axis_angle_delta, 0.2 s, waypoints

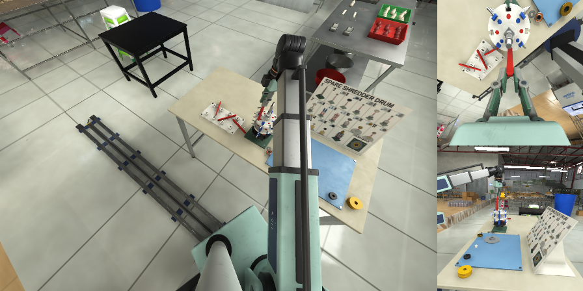R 433 544 299, -9 4 -100, -38 -92 0, 13. Base. Camera -10 226 783, 26 42 -87, 85 -53 0

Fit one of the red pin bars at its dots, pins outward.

position: 0.0 0.0 -0.4; rotation: -0.36 0.93 0.01 0.1; gripper: 0.0
base: 0.0 0.0 0.0
